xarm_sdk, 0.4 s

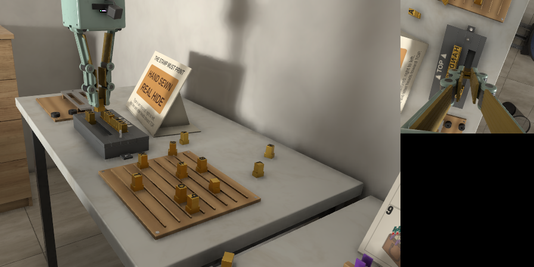R 746 329 119, 0 -2 -100, -99 -17 0, 15. Camera 450 -512 369, 55 75 -36, 82 -57 6
arm.set_servo_cartesian([745.6, 329.2, 118.5, 179.9, -1.1, -80.4])
arm.set_gripper_position(73)

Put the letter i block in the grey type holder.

arm.set_servo_cartesian([745.4, 369.4, 97.0, 180.2, 0.2, -89.9])
arm.set_gripper_position(2)
